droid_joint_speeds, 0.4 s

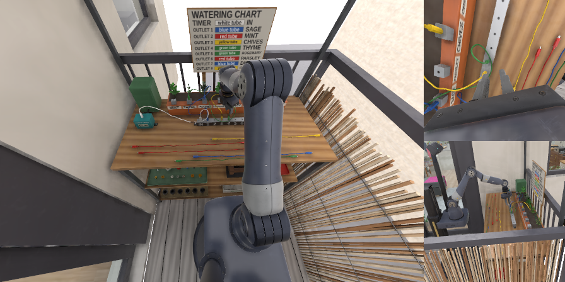R joints -6 45 66 -9 64 68, 622 25 148, 11 -14 -98, -85 -53 -2, 26. Torso joints 530. Base. Camera 14 150 697, 58 -3 -81, -4 -100 0

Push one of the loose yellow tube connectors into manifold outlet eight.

[0.33, 0.07, 0.25, 1.14, 0.18, -0.21, 0.77, 0.000, 0.000, 0.000, 0.000]
